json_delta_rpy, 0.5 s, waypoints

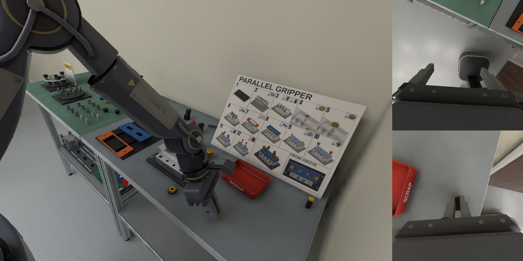R 426 -495 34, 1 -41 -91, -100 -4 0, 11. L 434 297 230, 0 0 -100, 0 -100 0, 110. Base. Camera 93 -574 494, 78 33 -53, 41 -91 4

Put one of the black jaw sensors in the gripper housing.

{"right": {"position": {"x": -4.0, "y": 13.7, "z": -0.9}, "rotation": {"roll": 37.5, "pitch": 1.4, "yaw": -16.0}, "grip": 0.00}, "left": {"position": {"x": 0.4, "y": -0.4, "z": 0.0}}}
